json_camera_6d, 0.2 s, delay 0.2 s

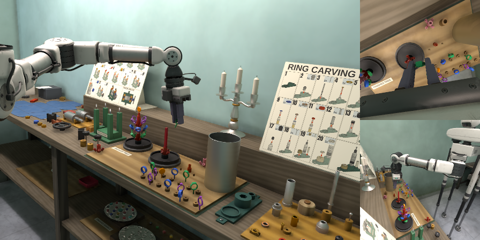R -7 0 1062, 8 97 24, 60 15 -79, 23. Camera 461, 7 -96 -27
{"arm": {"position": [-0.007, 0.000, 1.062], "rotation": [0.797, -0.211, 0.566, 0.598, 0.147, -0.788], "gripper": 0.023}}

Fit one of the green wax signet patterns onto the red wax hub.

{"arm": {"position": [-0.021, 0.059, 1.123], "rotation": [0.668, -0.169, 0.725, 0.742, 0.218, -0.634], "gripper": 0.022}}
